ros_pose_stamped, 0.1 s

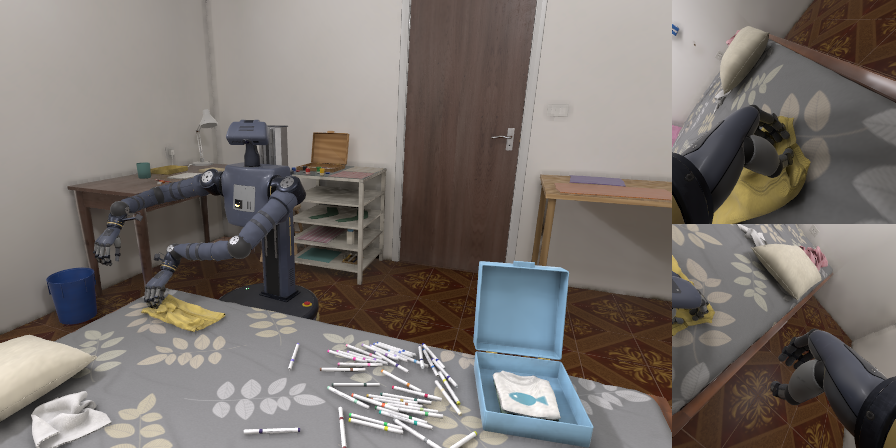R 535 -370 167, 1 0 -100, 94 33 0, 34, tips 15 22 124, 21 71 125, 4 71 125, -13 72 122, -27 74 109. L 516 -147 13, 8 11 -99, -100 2 -8, 18, tips 16 -36 121, 21 -67 124, 4 -71 124, -13 -70 122, -28 -72 109. Base. Camera 1508 1233 791, -84 -46 -28, -48 88 0
right_pose: {position: {x: 0.5351, y: -0.3701, z: 0.1670}, orientation: {x: 0.577, y: 0.816, z: 0.000, w: 0.004}}
right_gripper: {position: 0.0342}
right_thumb: {thumb_x: 0.0148, thumb_y: 0.0222, thumb_z: 0.1244}
right_index: {index_x: 0.0207, index_y: 0.0713, index_z: 0.1251}
right_middle: {middle_x: 0.0042, middle_y: 0.0714, middle_z: 0.1252}
right_ring: {ring_x: -0.0126, ring_y: 0.0719, ring_z: 0.1217}
right_little: {little_x: -0.0272, little_y: 0.0738, little_z: 0.1094}
left_pose: {position: {x: 0.5157, y: -0.1466, z: 0.0133}, orientation: {x: -0.700, y: 0.711, z: 0.009, w: 0.067}}
left_gripper: {position: 0.0179}
left_thumb: {thumb_x: 0.0156, thumb_y: -0.0360, thumb_z: 0.1211}
left_index: {index_x: 0.0208, index_y: -0.0672, index_z: 0.1237}
left_middle: {middle_x: 0.0044, middle_y: -0.0705, middle_z: 0.1241}
left_ring: {ring_x: -0.0128, ring_y: -0.0705, ring_z: 0.1221}
left_little: {little_x: -0.0280, little_y: -0.0721, little_z: 0.1091}
base: {forward: 0.0000, left: 0.0000, turn_left: 0.000}

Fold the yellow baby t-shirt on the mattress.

right_pose: {position: {x: 0.5355, y: -0.3700, z: 0.1671}, orientation: {x: 0.577, y: 0.816, z: 0.000, w: 0.003}}
right_gripper: {position: 0.0344}
right_thumb: {thumb_x: 0.0149, thumb_y: 0.0217, thumb_z: 0.1244}
right_little: {little_x: -0.0272, little_y: 0.0740, little_z: 0.1094}
left_pose: {position: {x: 0.5166, y: -0.1457, z: 0.0109}, orientation: {x: -0.700, y: 0.710, z: 0.008, w: 0.069}}
left_gripper: {position: 0.0000}
left_thumb: {thumb_x: 0.0176, thumb_y: -0.0500, thumb_z: 0.1171}
left_index: {index_x: 0.0208, index_y: -0.0592, index_z: 0.1227}
left_middle: {middle_x: 0.0044, middle_y: -0.0646, middle_z: 0.1229}
left_ring: {ring_x: -0.0128, ring_y: -0.0665, ring_z: 0.1221}
left_little: {little_x: -0.0280, little_y: -0.0692, little_z: 0.1091}
base: {forward: 0.0001, left: 0.0000, turn_left: 0.001}
